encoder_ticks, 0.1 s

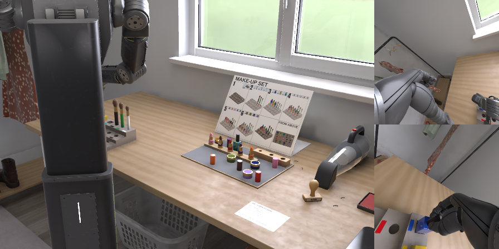R joints 35 0 -43 53 9 -45 22, 605 -9 883, 0 0 -100, 95 30 0, 8, tips 13 29 105, 21 48 106, 5 50 105, -8 36 47, -19 35 43. L joints 131 25 -112 102 88 -69 77, 547 32 1351, 0 0 -100, -100 0 0, 81, tips 13 10 103, 18 -89 104, 3 -90 105, -11 -90 102, -24 -88 86. Torso joints 917. Base. Camera -1330 -223 1511, 92 -12 -36, -13 -99 0
2444,2045,1558,2647,2151,1534,2303,8,13,29,105,21,48,106,5,50,105,-8,36,47,-19,35,43,3535,2333,772,3212,3054,1266,2926,81,13,10,103,18,-89,104,3,-90,105,-11,-90,102,-24,-88,86,917,0,0,2048

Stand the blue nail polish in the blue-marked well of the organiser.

2446,2040,1557,2627,2150,1549,2302,0,15,42,101,19,40,103,5,45,103,-8,36,47,-18,35,43,3535,2333,772,3212,3054,1266,2926,81,13,10,103,18,-89,104,3,-90,105,-11,-90,102,-24,-88,86,917,0,0,2048
